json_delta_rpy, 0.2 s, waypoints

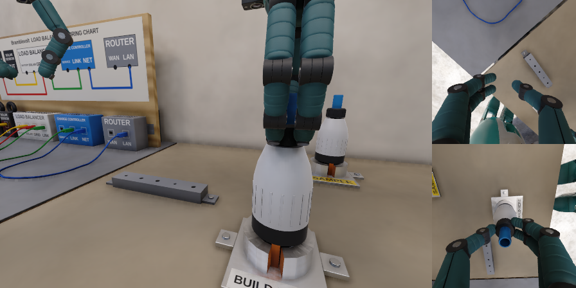R 380 -42 995, 0 -1 -100, -97 23 0, 24, tips 0 -21 145, 12 19 146, -12 22 146. L 450 299 1060, 0 -1 -100, 54 -84 1, 26, tips 0 22 145, 12 -21 147, -12 -21 147. Base. Head 6 14. Camera 196 9 1021, 96 9 -25, 10 -100 0

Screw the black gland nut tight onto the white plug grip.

{"right": {"position": {"x": 0.1, "y": 0.0, "z": -0.2}, "rotation": {"roll": 0.2, "pitch": -0.5, "yaw": -28.2}, "grip": 0.07, "thumb": {"thumb_x": 0.0, "thumb_y": 21.0, "thumb_z": -9.1}, "index": {"index_x": 0.0, "index_y": -16.0, "index_z": -6.0}, "middle": {"middle_x": 0.0, "middle_y": -16.5, "middle_z": -5.5}}, "left": {"position": {"x": 0.1, "y": 0.1, "z": -0.5}, "thumb": {"thumb_x": 0.0, "thumb_y": -0.2, "thumb_z": -0.1}, "index": {"index_x": 0.0, "index_y": -0.1, "index_z": -0.1}, "middle": {"middle_x": 0.0, "middle_y": -0.4, "middle_z": 0.2}}, "base": {"forward": -0.1, "left": 0.1, "turn_left": 0.0}}
